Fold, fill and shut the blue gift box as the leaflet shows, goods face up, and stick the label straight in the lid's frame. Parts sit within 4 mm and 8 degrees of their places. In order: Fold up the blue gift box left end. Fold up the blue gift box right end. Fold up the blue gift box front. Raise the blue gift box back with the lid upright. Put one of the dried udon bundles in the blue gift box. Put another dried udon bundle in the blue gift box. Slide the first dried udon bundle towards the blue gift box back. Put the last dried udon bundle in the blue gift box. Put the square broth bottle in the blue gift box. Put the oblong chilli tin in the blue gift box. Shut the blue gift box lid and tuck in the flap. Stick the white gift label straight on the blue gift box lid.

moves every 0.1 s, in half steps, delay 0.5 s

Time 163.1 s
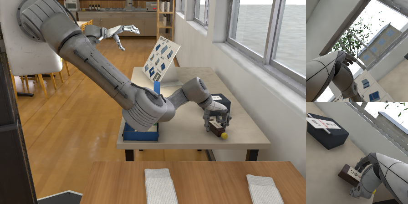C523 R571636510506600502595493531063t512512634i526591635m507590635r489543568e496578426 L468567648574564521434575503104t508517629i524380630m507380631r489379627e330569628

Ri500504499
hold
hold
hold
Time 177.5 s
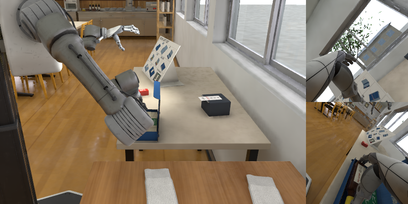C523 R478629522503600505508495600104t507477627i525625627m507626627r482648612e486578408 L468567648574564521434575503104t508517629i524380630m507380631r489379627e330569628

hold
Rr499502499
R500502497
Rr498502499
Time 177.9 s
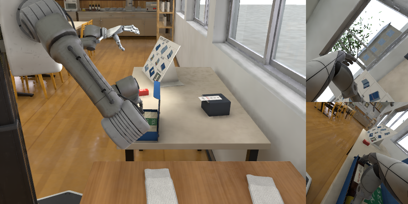C523 R478634522503600505508495600104t507477627i525625627m507626627r482648612e484581408 L468567648574564521434575503104t508517629i524380630m507380631r489379627e330569628

Rr499503498
Rr500503497
Rr501504497
Rt502515506i499491504m500493502r500502498
Rt501505502i500497501m500498500r500499501
Rt500501500i500501500m500501500
Rt500502501i500501499m500501499
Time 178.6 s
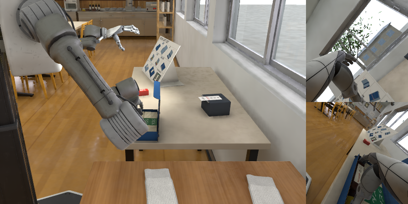C523 R478636522503600505508495600104t507477627i525626627m507626627r480653609e483581408 L468567648574564521434575503104t508517629i524380630m507380631r489379627e330569628

Rt500501501i500501499m500501499r499500499
Rt500501501m500501499r499501498
Rt500498499i500504496m500503497r502496502
Rt500496496i499507494m500506495r505493503
Rt500496495r506489505
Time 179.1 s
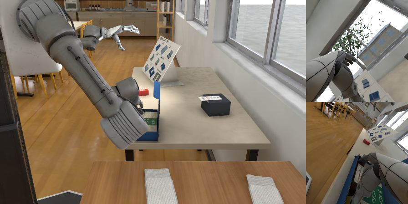C523 R478635522503600504508496600104t507474625i525627626m507627627r481654608e484581408 L468567648574564521434575503104t508517629i524380630m507380631r489379627e330569628

Rt500496494i500503498r504491505
Rt500499498r505486507
Rt500501500i500499501r504485507
Rr504487506
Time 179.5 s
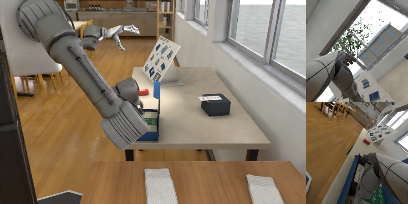C523 R478636522503600504508496600104t507472624i525629624m507629625r481653608e483581408 L468567648574564521434575503104t508517629i524380630m507380631r489379627e330569628

Rr503486507
R497502493m499500500r503485507
R497502490503500500500m499501500r503484508
R497498490507500500500i500501499r503483508
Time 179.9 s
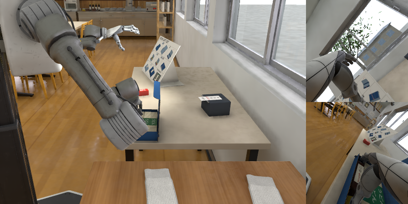C523 R478636522503600505508495600104t506468619i525634620m507634621r487642612e483581407 L468567648574564521434575503104t508517629i524380630m507380631r489379627e330569628

R497492490516500499500r503483508
R497488490524500497500
R497486493528500498500i500505497m499504498r501492503
R497488493526500498500i500502499m500501500r498508497
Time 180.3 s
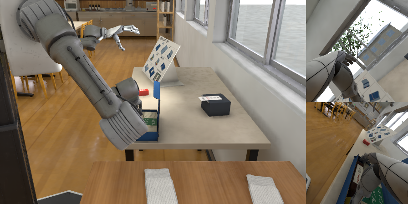C523 R478635522504600506508494599104t507469620i525633621m507633621r488639613e483581407 L468567648574564521434575503104t508517629i524380630m507380631r489379627e330569628

R498492496518500498500i499500500r498511496
Ri500499501r498509496
R500500500m500499500r499504498
hold
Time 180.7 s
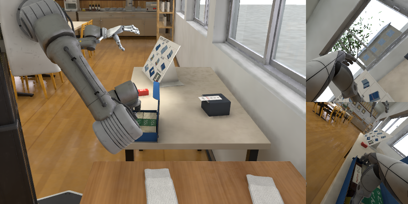C523 R478634521504599516507484598104t507469620i525632621m506633621r491623621e478581401 L469567648574564520434575503104t508517629i524380630m507380631r489379627e330569628

hold
R497502505
R496504509
R498504513
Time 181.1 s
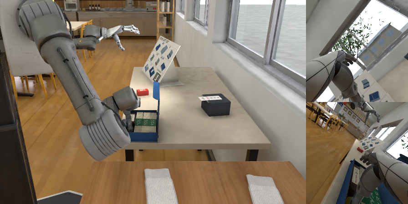C523 R478632521505596528507472596104t507469620i524634620m506635621r489633618e472582396 L468567648574564521434575503104t508517629i524380630m507380631r489379627e330569628

R500502514
R500502514
R499502512t500501501
R499502512
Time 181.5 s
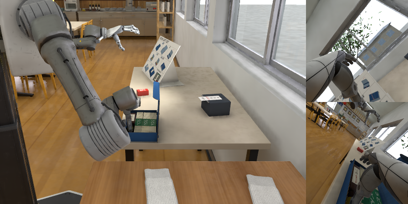C523 R477632522505596528507472596104t506468619i525634621m506634621r489634617e472583397 L468567648574564521434575503104t508517629i524380630m507380631r489379627e330569628

R501502513t500502501
R499500512t500503502
R500496507
R500480500t500504503
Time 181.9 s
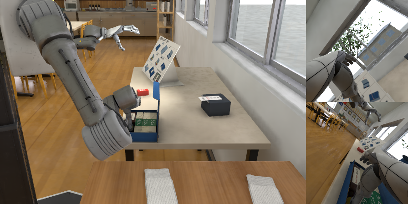C523 R477633525505596527507472596104t506467619i525634621m506634621r489634617e473584400 L468567648574564521434575503104t508517629i524380630m507380631r489379627e330569628

R499460494t501505503
R499446492t500503501
R499446494t500500499e526472494
R500462497t500498499
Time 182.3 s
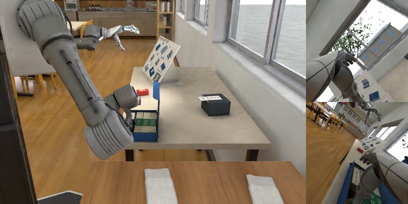C523 R477633527505596527507472596104t506466618i525634621m506634621r489634617e474585402 L468567648574564521434575503104t508517629i524380630m507380631r489379627e330569628

R498482499
hold
hold
hold
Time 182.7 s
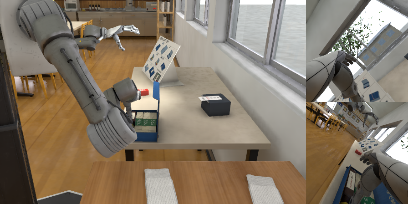C523 R478624526505596528507471596104t507471621i525634621m506634621r489634617e476583401 L468567648574564521434575503104t508517629i524380630m507380631r489379627e330569628

hold
Lt500499502i501502502m500501501r499508502
Lt500496503i501505503m500504502r498544498
Lt501494504i501510505m500506503r499568475
Lt501493503i500507503m500506503r501562448
Li500502501r502533452
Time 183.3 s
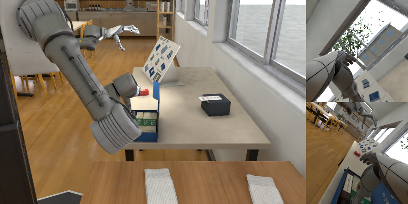C523 R477620526505596528507471596104t506469620i525634621m506634621r489634617e479580401 L468567648574564521434575503104t508517629i524380630m507380631r489379627e330569628

Lt500498501i500499500
hold
Lr500500494
R500490493506502495500 L500492497508506503500t501496501i500506501m500504500
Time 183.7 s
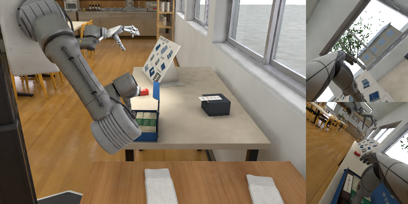C523 R477621526505596528507471596104t506469620i525634621m506634621r489634617e479580401 L468567648574564521434575503104t508514632i526387634m507384634r487438614e330569628

R502476487515506486500 L503484495519514508500t501493501i500510501m500508501
R506466475522510479500 L506484492531522512500i500505500m500506500
R511462464528512474500 L510492490538528515500t501496500i500503500m500505500
R519464452531514470500 L516504487543534518500t501497500i500503500m500505500
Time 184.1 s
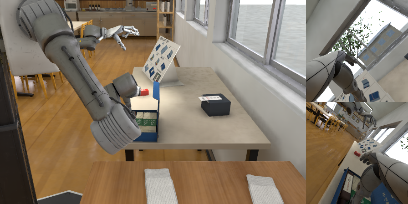C523 R477621526505596528507471596104t506469620i525634621m506634621r489634617e479580401 L468567648574564521434575503104t509510633i526387635m507387635r489457576e330569628

R528466444531516470500 L522518486547538521500t501497500i500503500
R538466436531518470500 L523530485547540521500t500494501i500502500m500503500
R545468433530518472500 L523540485547542521500t500500499m500501500
R551470431527516475500 L523546485544542521500t500497500i500501500m500502500
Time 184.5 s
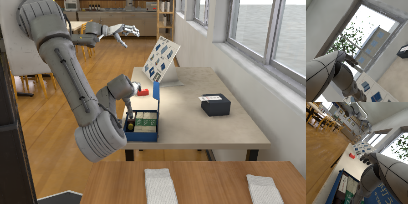C523 R479615523517590539508459591104t506469620i525634621m506634621r489634617e470583395 L470565647572565523431568523093t510503634i525395636m507394635r489457571e330558634

R557468430525516478500 L523550485544544521500t500489501i500506501m500506500r500499498
R563466432524518480500 L523554482544544521500t500501500i500500499m500499500r500499500
R569464436522518483500 L521556478541546522500i500498500m500498500r500500501
R575462438518518488500 L519556477541548522500
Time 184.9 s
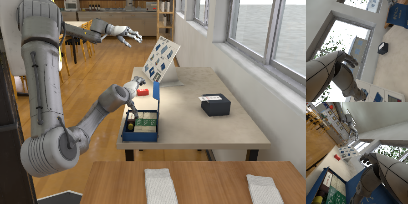C523 R487606512540574555507438578104t506469620i525634621m506634621r489634617e442587384 L474570644569567526435543562084t510499634i525398636m507398635r489457571e337535645

R580458442515518493500 L519558477540548523500i500499500
R584454447511518498500 L518556474537550524500
R587452449506518502500 L517552473534550524500e593496500
R588450455502518504500 L512546472532550528500e594498495
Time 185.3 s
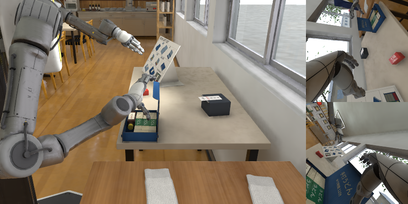C523 R500599498556556561506424565104t506469620i525634621m506634621r489634617e420590383 L480582641568568527455509589078t511495635i525401636m507401635r489456571e353520652

R588448459500518507500e534498497 L510542473530550531500e599494492
R583446463497516510500e574468479 L508538471527552534500
R575452470494512515500e594452464 L508534469523552536500
R572452468495514514500e583448466 L509532470520550538500
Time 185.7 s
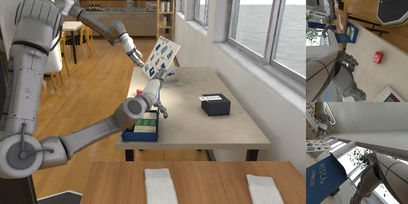C523 R518589486565549559510418557104t506469620i525634621m506634621r489634617e419592386 L484595637567571523492476597084t510500634i525399636m507399635r489457572e372515654

R562454468496512512500e566446473 L508530471514550542500
R548460470496508512500e555446475 L505530472510548544500
R538464470498506510500e543450477 L504532473507546546500
R528470474501506508500e531460480 L505536476505544545500
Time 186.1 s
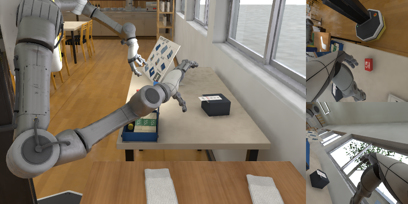C523 R537579478567554551522420556104t506469620i525634621m506634621r489634617e432587382 L485605631557580515535459584085t510500634i525399635m507399635r489457572e391514653

R521478478503504507500e521470488 L507540480503540541500
R512486484502502504500e512482494 L504542483499534536500
R504492491503502502500 L504540488498526530500
R499496494 L501530491498518520500
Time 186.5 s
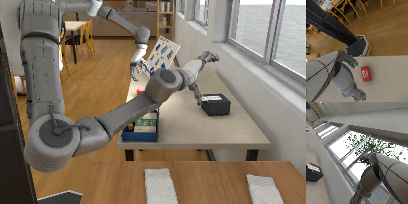C523 R550571471565562544534424556104t506469620i525634621m506634621r489634617e447575375 L486612626535594506573469560085t510500634i525399635m507399635r489457572e413515646

L501516491499510509500
R497496500500500500500 L497506493500504503500
hold
hold
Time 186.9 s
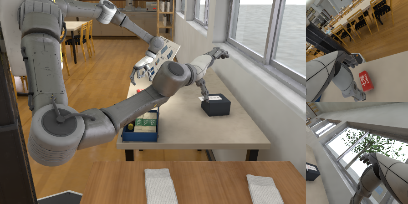C523 R554567467563564544539425554104t506469620i525634621m506634621r489634617e451568371 L486621623507600501593493537085t510500634i525399635m507399635r489457572e434524633

L498500499
hold
hold
hold
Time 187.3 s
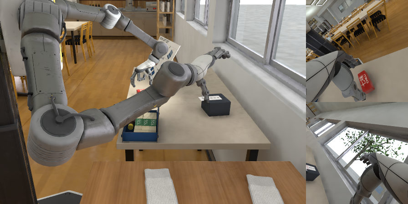C523 R554567466563564544540425553104t506469620i525634621m506634621r489634617e451568371 L486624622500600500595500530085t510500634i525399635m507399635r489457572e441530627

hold
hold
R495498504 L496500502
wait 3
L499510502
L502524504500502500500
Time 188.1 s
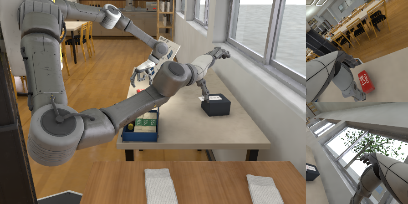C523 R554567466563564544540425553104t506469620i525634621m506634621r489634617e451568371 L486624622500600500595500530085t510500634i525399635m507399635r489457572e441530627

L500532503
L499532502500502500500
L496526502
L497520500
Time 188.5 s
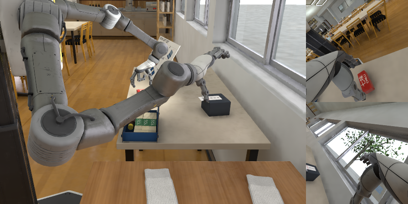C523 R554567466563564544540425553104t506469620i525634621m506634621r489634617e451568371 L486625622500600500595500530085t510500634i525399635m507399635r489457572e441530627

L497510500
hold
hold
hold
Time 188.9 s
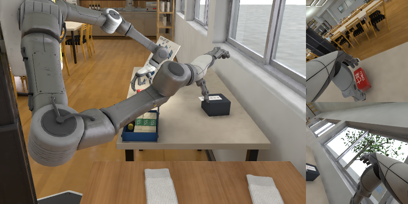C523 R554567466563564544540425553104t506469620i525634621m506634621r489634617e451568371 L487632623499600500596501529085t510500634i525399635m507399635r489457572e442535624

hold
Lt501497500i500503500m500503500
Lt501493500i500507500m500507500
Lt502490500i500510500m500510500
Lt502490500i500510500m500511500
Lt500498500i500501500m500501500
Lt500492500i500503500m500503499r500500498
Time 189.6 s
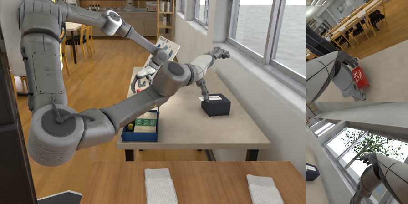C523 R554567466563564544540425553104t506469620i525634621m506634621r489634617e451568371 L486634623500600500596500529085t510500634i525399635m507399635r489457572e443538623

Lt501483499i500507500m500507499r500500497
Lt501478498i499511499m500511498r500500497
Lt501480498r500500497
Lt501478497i499512499m500513498r500500497
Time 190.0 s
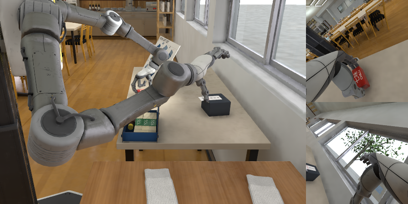C523 R554567466563564544540425553104t506469620i525634621m506634621r489634617e451568371 L487634623500600500596500529066t512491634i525408635m507408635r489457572e443538623

L497496500t501477497m500512498r500500497
L497492500t501477497r500499497
L497482500t501477497r500499497
L497468500t501477497r500499497
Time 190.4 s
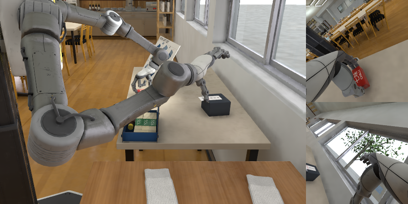C523 R554567466563564544540425553104t506469620i525634621m506634621r489634617e451568371 L487634623500600500596500529063t512488634i526409636m507409635r489457569e443538623

L497456500t501477497r500499497
L497450500t501477497
L497456500t501477497r500499498
L498474499t501477497r500499499
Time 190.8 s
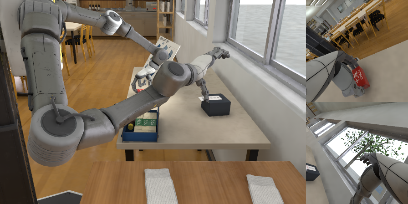C523 R554567466563564544540425553104t506469620i525634621m506634621r489634617e451568371 L486633623500600500596500529062t512488634i526410635m507410635r489456565e442537623

L497490500t501477497r500499499
Lt501477497
Lt501477497
Lt501477497
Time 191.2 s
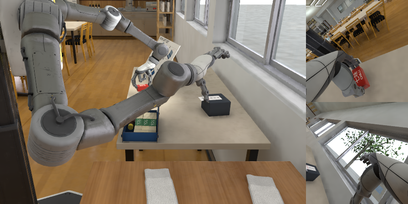C523 R554567466563564544540425553104t506469620i525634621m506634621r489634617e451568371 L487625623500600500596500529062t512488634i526410635m507410635r489455562e441531626

Lt501477497
Lt501477497
Lt501477497
L496492488496496495500t501477497
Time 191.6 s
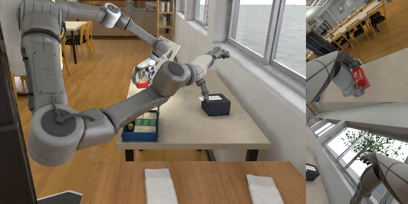C523 R554567466563564544540425553104t506469620i525634621m506634621r489634617e451568371 L487622623500600500596500529062t512488634i526410635m507410635r489454560e441528627

L494478464490488486500t501477497
L492466435486482478500t501477497
L490464410483478476500t501477497e455470539
R496496499 L491468388480474476500t501477497e457480533
L491472374476472475500t501477497e460494528
L491476367473468476500t501478497
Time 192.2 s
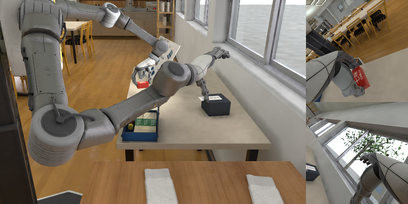C523 R554567467563564544540425553104t506469620i525634621m506634621r489634617e451568371 L487621621503600498595498531062t512488634i526410635m507410635r489454560e440528628

L491480367472466478500t501478497
L490484365468462480500t501477497
L488486364463456483500t501477497
L486490363461450492500t501478497
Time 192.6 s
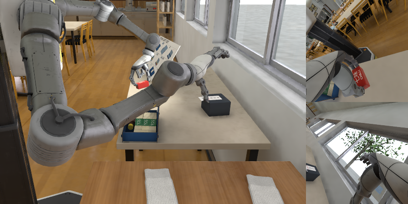C523 R554567466563564544540425553104t506469620i525634621m506634621r489634617e451568371 L486614600522597489586486548062t512488634i526410635m507410635r489454560e431521636

L484494366463448503500t501478497
L483498365470450515500t501478497
L481504364478456528500t501477497
L482508362485464536500t501477497
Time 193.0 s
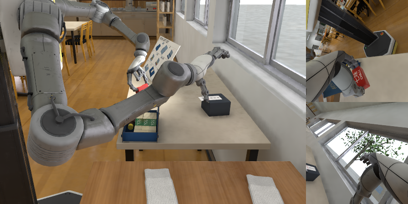C523 R554567466563564544540425553104t506469620i525634621m506634621r489634617e451568371 L486610570541589479568486572062t512488634i526410635m507410635r489454560e423524641

L483512361494470540500t501478497
L483516368500478542500t501478497
L485520382503482541500t501478497
L487522408503486537500t501477497
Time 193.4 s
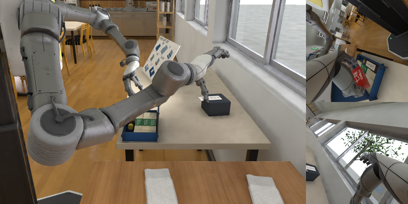C523 R554567466563564544540425553104t506469620i525634621m506634621r489634617e451568371 L483610541543587477536507593062t512488634i526410635m507410635r489454560e424533639

L492524435504490532500t501477497
L495520462504494522500t501477497
L497510483502498511500t501478497
L496502495t501478497
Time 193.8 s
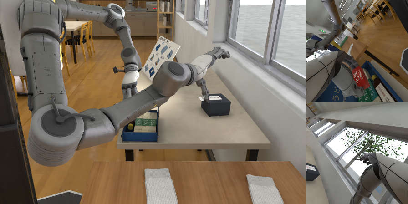C523 R554567466563564544540425553104t506469620i525634621m506634621r489634617e451568371 L480614513520596481512517598062t512488634i526410635m507410635r489454560e447529620

L496500499t501477497
Lt501477497
Lt501477497
Lt501478497
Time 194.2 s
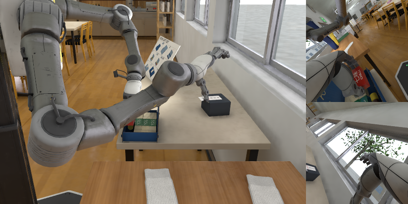C523 R554567466563564544540425553104t506469620i525634621m506634621r489634617e451568371 L478619500500599485502515599062t512488634i526410635m507410635r489454560e459529604

Lt501478497
Lt501477497
L496504499500498497500t501477497
L492512497499498494500t501477497
L492522497t501478497
L496528499500500497500t501478497
L497530500501500498500t501477497
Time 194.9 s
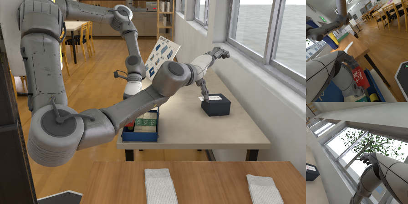C523 R554567466563564544540425553104t506469620i525634621m506634621r489634617e451568371 L478619500500599484502516599062t512488634i526410635m507410635r489454560e459530603

L499524502t501477497
L497518500t501477497
L497516500t501478497
L497512500t501478497
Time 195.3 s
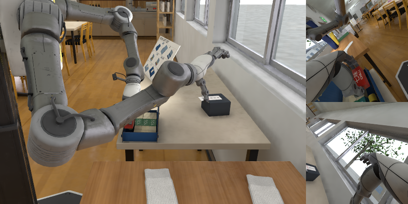C523 R554567466563564544540425553104t506469620i525634621m506634621r489634617e451568371 L477622499502599484501516599062t512488634i526410635m507410635r489454560e459532603

Lt501477497
L497502500t501478497
Lt501478497
Lt501478497
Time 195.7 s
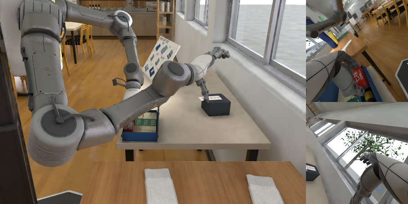C523 R554567466563564544540425553104t506469620i525634621m506634621r489634617e451568371 L477628499503599485501515599062t512488634i526410635m507410635r489454560e458537602

Lt501478497
Lt501478497
Lt501478497
Lt501477497
Lt500489500i500506500m499506500
Lt500501500i500500501m500501500
Li500499500m500499500
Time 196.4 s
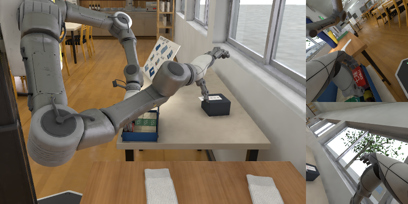C523 R554567466563564544540425553104t506469620i525634621m506634621r489634617e451568371 L477629499503599485501515599062t512488634i526410635m507410635r489454560e458538601

hold
Lt500501500i500499500m500499500
Lt500501500i500499500m500498500
Lt499505500i500496500m500495500r500500501
Lt499506500m500494500r500502505
Lt499506500m500495500r500501506
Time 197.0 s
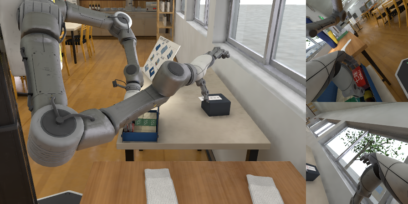C523 R554567466563564544540425553104t506469620i525634621m506634621r489634617e451568371 L477629499503599485501515599065t512490634i526408636m507409635r489454560e458538601

Lt499506500m500499500r500501506
Lm500502500r500501506
Lt499505500
L496500502t499505500r500501503
L496496502
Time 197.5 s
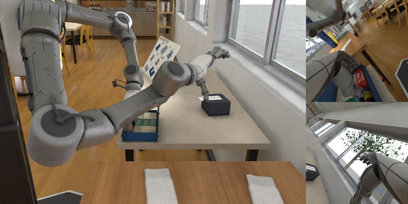C523 R554567466563564544540425553104t506469620i525634621m506634621r489634617e451568371 L477629499503599485501515599070t512491634i526405636m507404635r489454562e458538601

L496486502
L496474502
L497462500t500498500
L497452500t501496500
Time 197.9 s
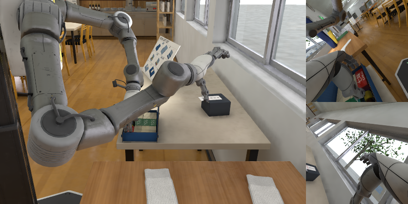C523 R554567466563564544540425553104t506469620i525634621m506634621r489634617e451568371 L477629499503599485502515599073t511493634i526404635m507404635r489456570e459537601

L499456502
L497476500
L497492500
hold
